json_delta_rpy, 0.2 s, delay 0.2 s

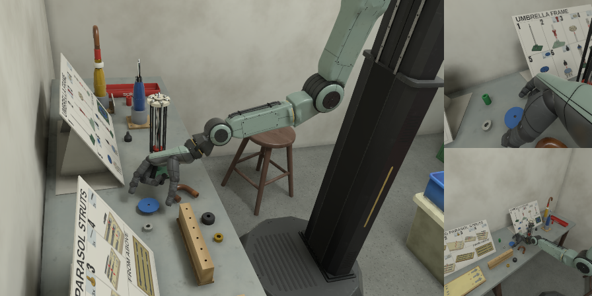R 657 94 44, 40 59 -70, 83 -56 0, 65, tips 19 -1 149, 19 113 150, 8 53 90, -13 48 80. Base. Camera 759 895 757, -29 -78 -55, -96 27 12

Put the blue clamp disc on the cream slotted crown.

{"arm": {"position": {"x": 1.6, "y": 2.4, "z": -11.1}, "grip": 0.42, "thumb": {"thumb_x": 0.2, "thumb_y": 6.9, "thumb_z": 0.1}, "index": {"index_x": 0.1, "index_y": -6.5, "index_z": 0.0}}}
